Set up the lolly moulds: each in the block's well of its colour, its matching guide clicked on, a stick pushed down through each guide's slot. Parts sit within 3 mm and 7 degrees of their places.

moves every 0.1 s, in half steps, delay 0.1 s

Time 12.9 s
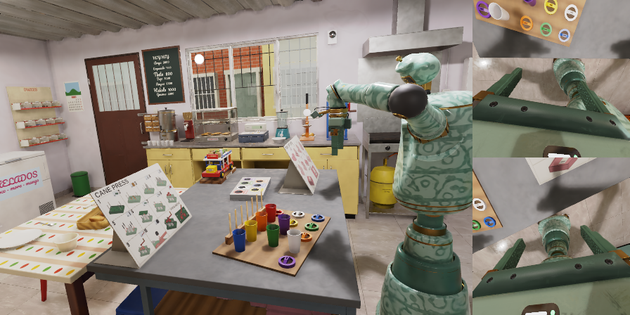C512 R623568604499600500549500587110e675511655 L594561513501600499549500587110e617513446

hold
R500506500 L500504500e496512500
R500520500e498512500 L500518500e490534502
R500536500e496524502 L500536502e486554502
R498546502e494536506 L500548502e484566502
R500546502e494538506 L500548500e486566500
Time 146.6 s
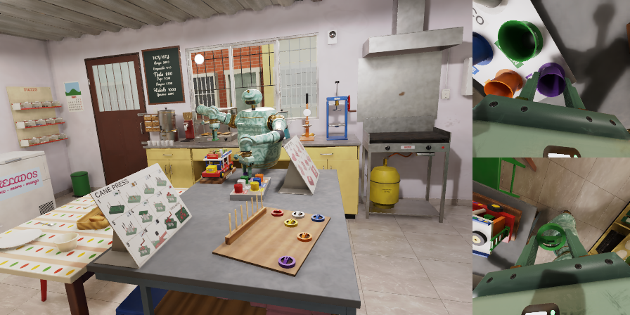C512 R456585810500600500467500594053e425527876 L514627677500600500451500587046e568571724

R443492522500480500500 L500482500
R421490530500472500500 L500460502
R411490533500468500500 L500432504
R407490535500466502500 L500410508
R407490535500464502500 L501400522
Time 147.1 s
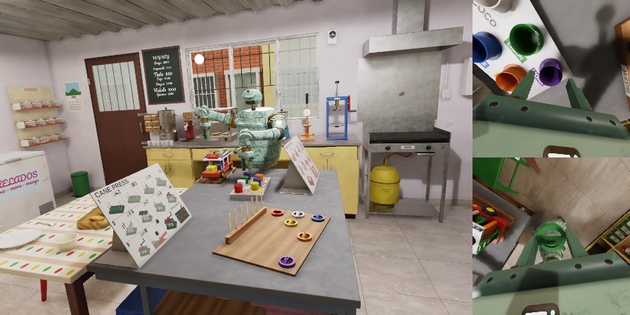C512 R436582817500600500445500584053e422533887 L513616677500600500451500587063e569568723

R405490535500464502500 L501400538
R405490535500466502500 L500412556
R405488533500466502500 L498424574
R405490533500466502500 L497442588
R405490535500464502500 L497458598
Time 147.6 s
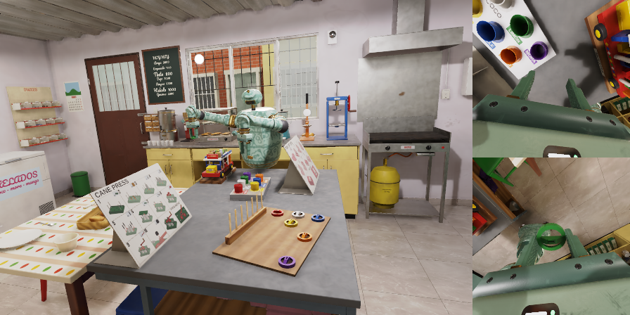C512 R410580826500600500420500561053e421540896 L513593691499600499451501587063e575556722

R409490533500466502500 L497472606
R415490532500470502500 L497478608
R435492524500476502500 L497480608
R460494515500484502500 L497480608
R482496505 L497482608
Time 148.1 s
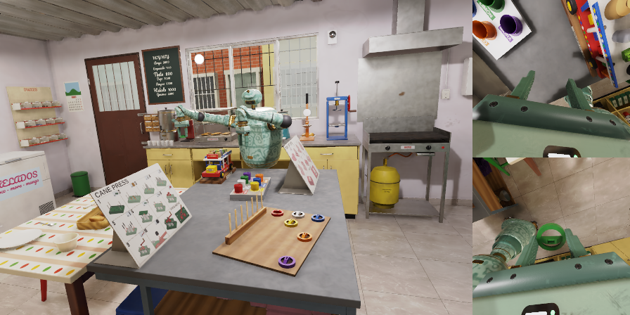C512 R388578835501600500407501537053e420543897 L511585720499600499451501587063e581549722

L497482608
L497480610502500498500
L497480610
L495482606
L497482600
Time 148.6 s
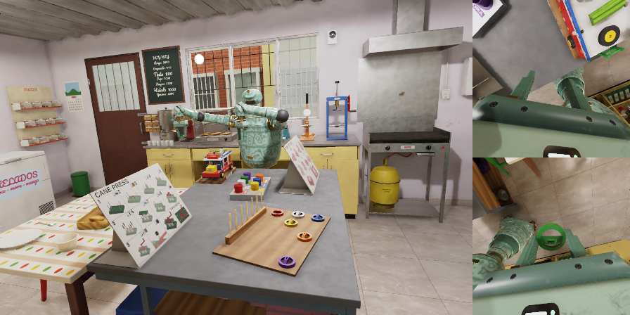C512 R387577835500600500406500535053e420543896 L509580749500600499451501587063e576539724

L498486576
L499492550
L499496526
hold
hold
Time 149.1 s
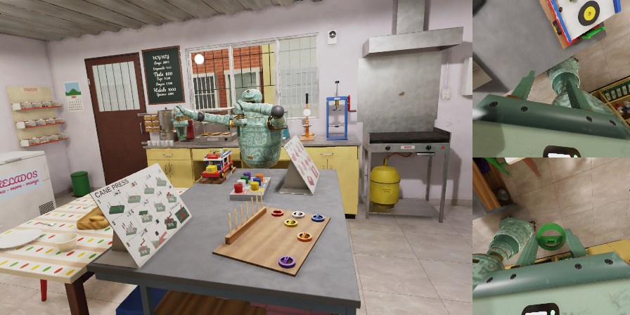C512 R387577835500600500406500535053e420543896 L509577763500600499451501587063e570533727

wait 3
L502500500
hold
L500500500
L500500500e496508498
hold
hold
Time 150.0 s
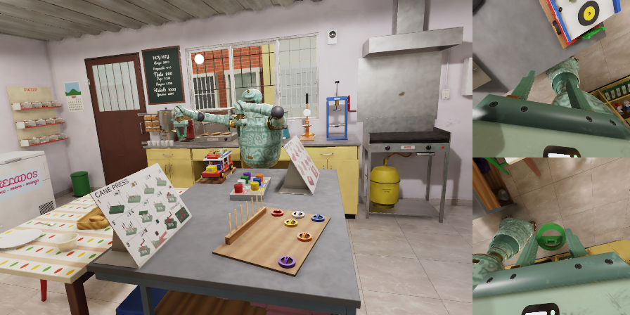C512 R387577835500600500406500535053e420543896 L508577763500600500451500587063e569533727

B500501504
B501503512
B502505521
B502507529
B502509536
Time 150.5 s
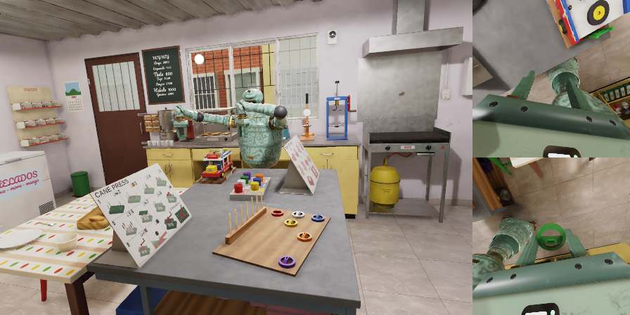C512 R389577826500600500405500531053e419543890 L513577760500600500447500585063e574534726

B502511544
B503512551
B504513557
B504515563
B503517568
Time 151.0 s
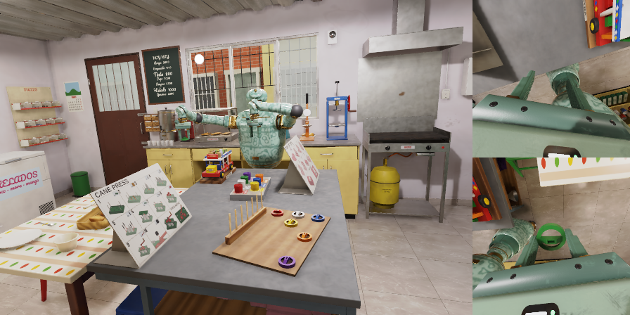C512 R401578790500600500401500512053e419543861 L536577749500600500432500573063e600534727

B504518572
B504518576
B504519578
B504519580
B504519580
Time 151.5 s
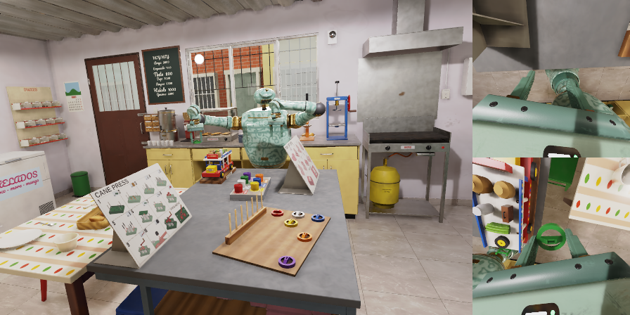C512 R433578741500600500401500483053e429543815 L574577740500600500414500551063e641534737

B504520581
R500498502 B504520579
B504519577
B504518575
B504517571
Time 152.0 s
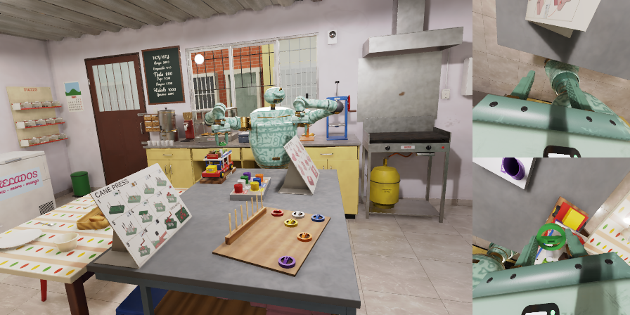C512 R480577701500600500411500454053e454543771 L615577744500600500402500522063e679534761

B504516566
B504514561
B503513555
B503512549
B503510542
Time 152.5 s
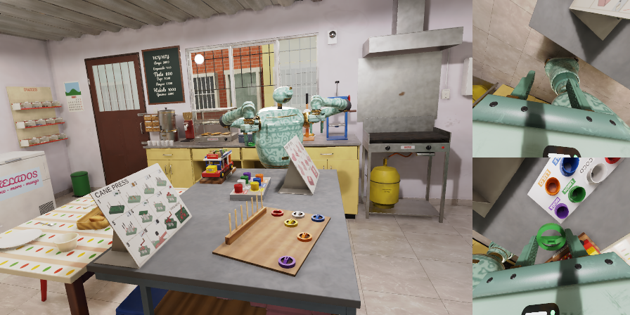C512 R523577682500600500425500434053e483543742 L644577755500600500400500498063e704534788

B502508534
B501506525
B501504517
B501502510
hold
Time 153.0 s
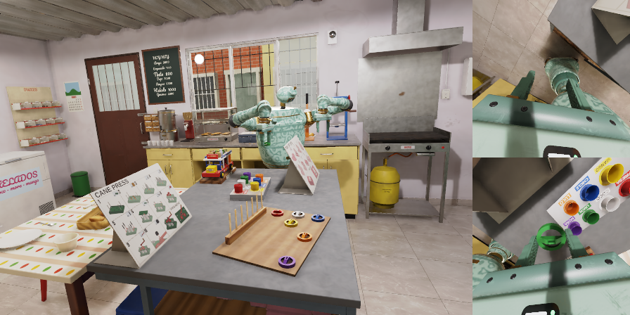C512 R543577677500600500432500427053e499543731 L656577762500600500401500488063e713534803

hold
hold
hold
hold
hold
hold
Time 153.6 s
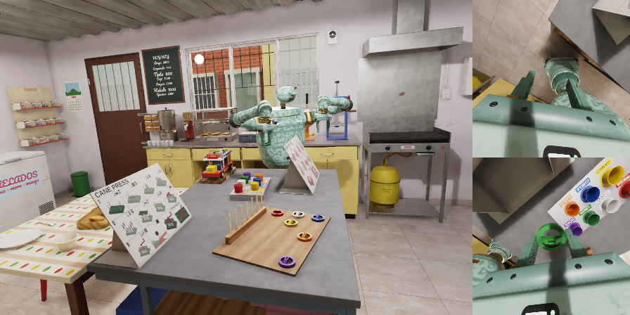C512 R544577676500600500432500427053e500543730 L656577762500600500401500488063e713534804

R490506496500494498500 L498512494
R478518491500488494500 L498524488
R460534483498480488500 L498530486
R447544474496474484500 L498528486
R439548472495470482500 L498516492
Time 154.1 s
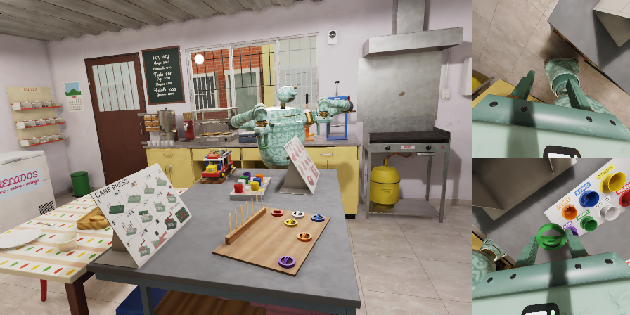C512 R538583673507600500441504419053e497547731 L656583759500600500401500488063e713537802

R439550472495468482500
R439550472492468484500
R439550470490468484500
R439550470490468484500
R437552470490468484500
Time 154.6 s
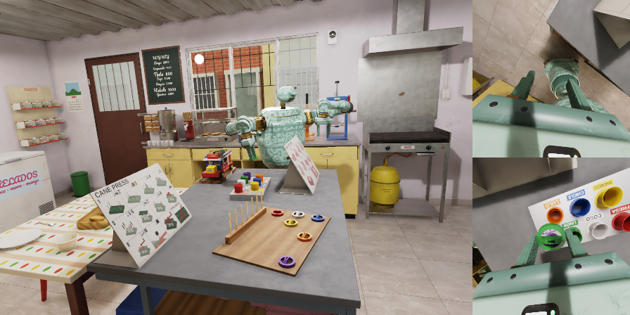C512 R521597665524597499469507405053e491558734 L656584758500600500401500488063e713538801

R439550470488470484500
R445546472488472486500
R459534479490478490500
R474522487492486494500
R488508494496494498500
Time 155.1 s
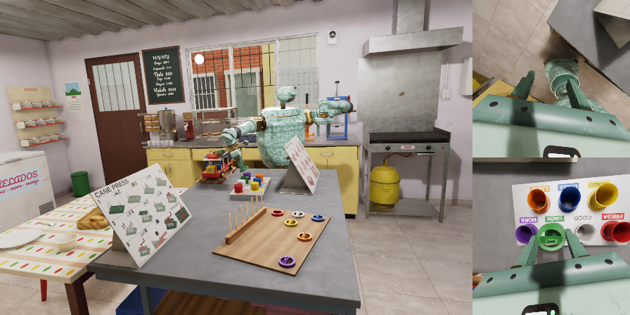C512 R506610658537593499494501400053e497563731 L656584758500600500401500488063e713538801

hold
R500498500
hold
R500502502
R502516502
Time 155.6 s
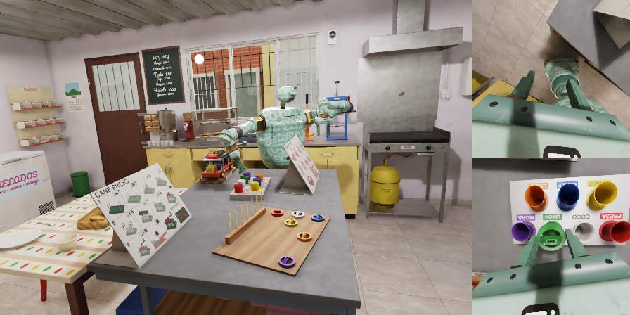C512 R505610657537593499496500400053e499563729 L656584758500600500401500488063e713538801

R504530502
R504534502500498498500
R502530502
R506520502500500502500
R510506500500500506500
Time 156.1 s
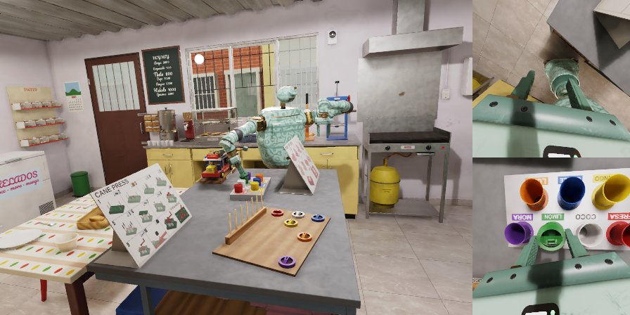C512 R506618658538593499497500400053e500566729 L656584758500600500401500488063e713538801

R508502500499500518500
R506500500501500528500
R504502502501500534500
R504504502501500534500
R500508502501500530500
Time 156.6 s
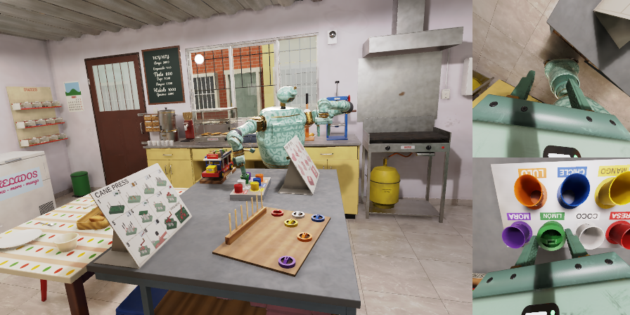C512 R508619658515599499497500400053e497567731 L656584758500600500401500488063e713538801

R498514500501500526500e510494492
R498524500502500514500
R500532500
R498532502
hold
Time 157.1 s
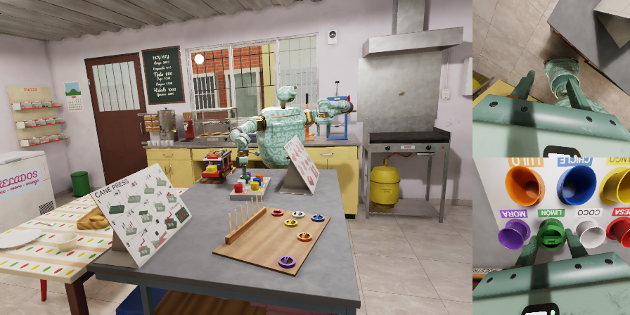C512 R507621658500600499496499400053e499566730 L656584759500600499401500488063e713538801

hold
hold
R500514502 L502508496502506500513
R500502500500500500516 L508518496502512500500
R500500500 L518534499500522500500
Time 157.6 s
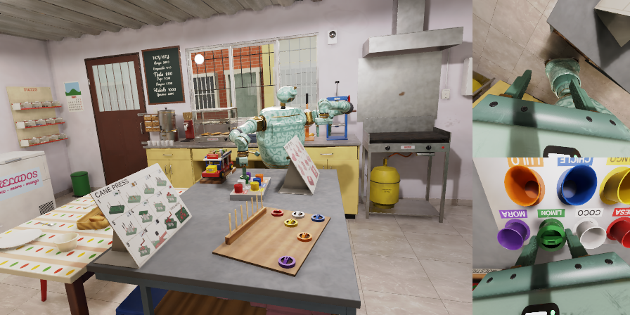C512 R507621658500600499496499400056e499566730 L657586759500600500400500491076e713539801

R500494502 L526546503498530500500
R502480504 L528550505500532500500
R504464504 L526550503500532500500
R515452518 L520538501500526500500
R531446539500500498507 L514524500500516500500
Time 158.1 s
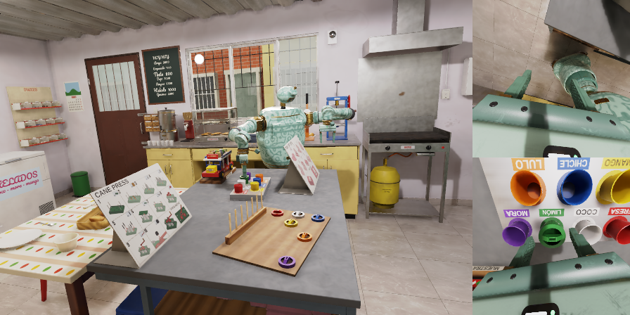C512 R508616658500600499496499400069e498565730 L663598759500600500402500519076e718551804

R548458559 L506512502e502518502
R562476576502500500500 Le500508500
R568484584
R570484584
R570486582502502498500
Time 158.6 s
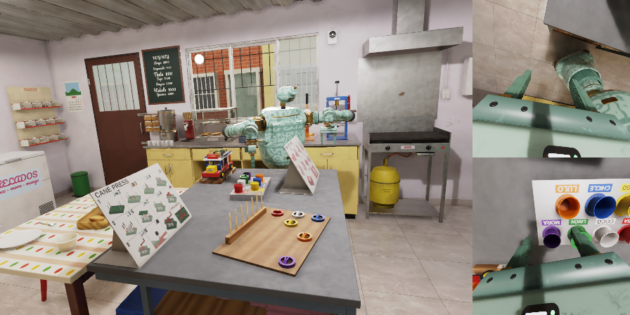C512 R523608677500600498496498400076e486561738 L665601759500600500403500523076e718555805

R570486582
R570486584504500500500
R570484582504500500500
R570484582
R570486582502502498500
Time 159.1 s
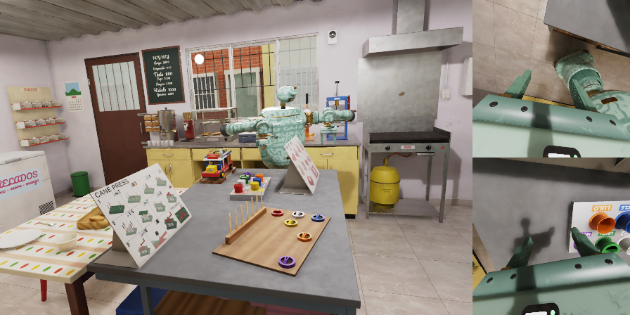C512 R542604699500600499495499400076e483559741 L664601759500600500403500523076e718555805

R568486580
R564486576
R548490557504500500500
R531494537
R513496518
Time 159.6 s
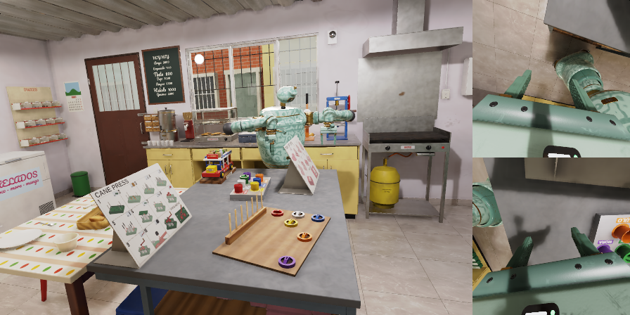C512 R558601717500600500494500400076e488556737 L665601759500600500403500523076e718555805

R504498506
hold
hold
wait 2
B500501499
B501505495
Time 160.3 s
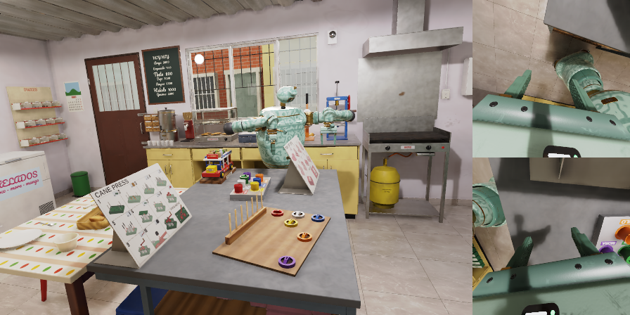C512 R559600719500600500494500400076e489556736 L664601759500600500403500523076e718555805

B502510489
B503515483
B505521478
B506526473
B507530468
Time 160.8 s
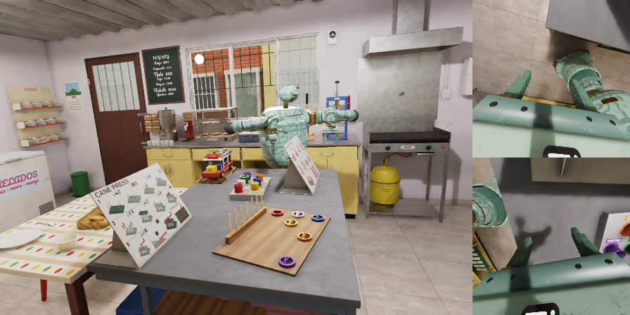C512 R560600722501600500488500401076e491556742 L668600756500600500404500529076e723555800

B508535462
B509540457
B511544453
B512547449
B513551444
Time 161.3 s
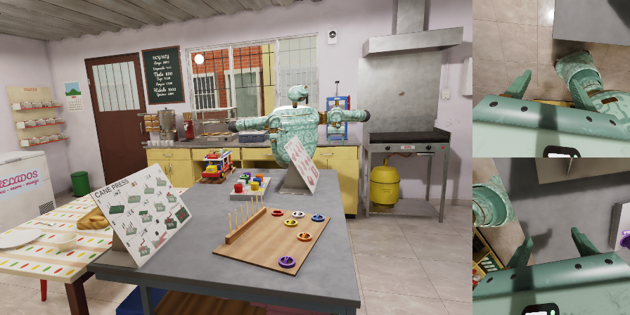C512 R563600730501600500473500404076e498556760 L676600746500600500410500544076e737555782

B514555441
B515558437
B516560434
B517563432
B517565430
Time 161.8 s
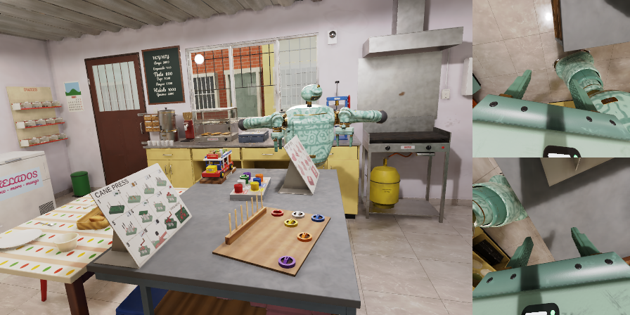C512 R571600741501600500450500413076e515556785 L684600730500600500423500564076e752555751

B518567427
B518568425
B519570424
B519570424
B519570424
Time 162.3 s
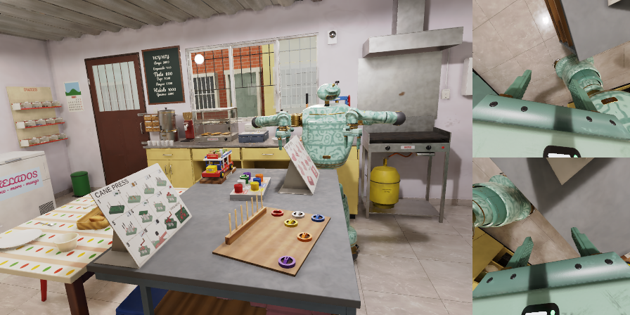C512 R584600751501600500428500431076e542556810 L689600709500600500445500583076e760555710

B519570424
B519569425
B519569425
B518568427
B517566429
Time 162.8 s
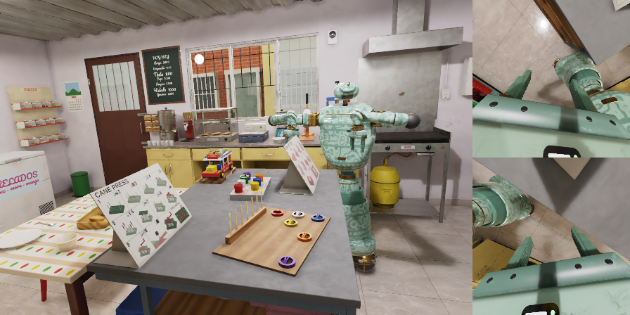C512 R599600758500600500411500455076e576556826 L687601686500600500471500596076e755555667

B517563431
B516561434
B515559436
B514555440
B514552443
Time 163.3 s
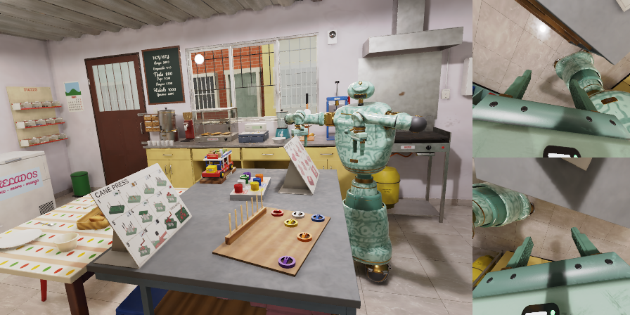C512 R614600759500600500402500479076e609556831 L681601668500600500497500600076e741555631

B512549447
B511545452
B510541457
B509536461
B507531465
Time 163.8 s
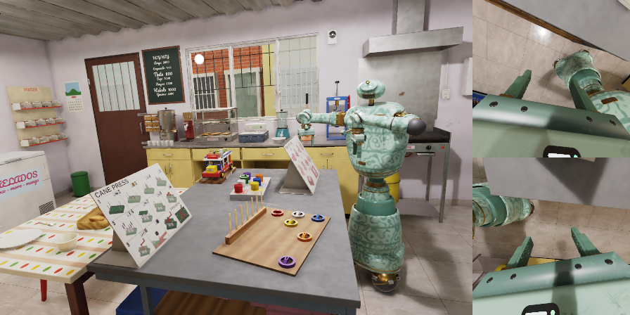C512 R624600758500600500400500498076e634556829 L673601655500600500515500599076e725555607

B506526471
L502498502 B505522477
B504517482
B502512488
B501506494
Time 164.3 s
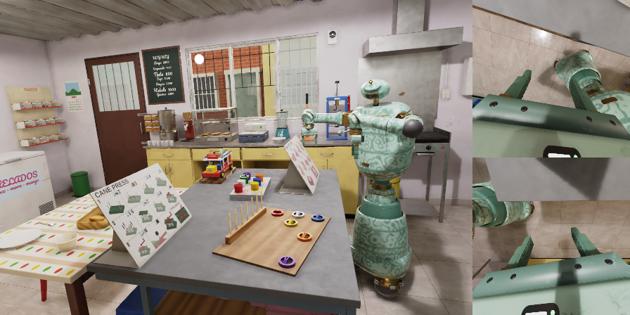C512 R629600756500600500400500507076e647556826 L668601650500600500525500597076e714555596

hold
hold
hold
hold
hold
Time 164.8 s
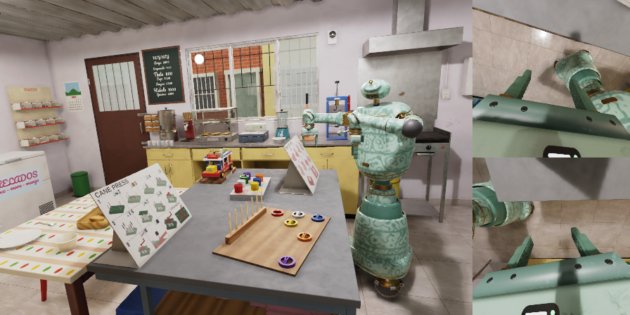C512 R629600757500600500400500508076e649556826 L667601650500600500525500597076e713555595

B501502499
B502506497
B503510495
B504515494
B505520492
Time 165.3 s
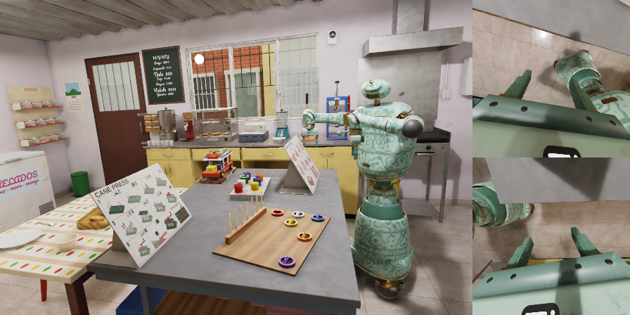C512 R630600755500600500400500509076e650556824 L667601647500600500526500596076e712555593

B507524489
B508527487
B509531486
B510536485
B512540483
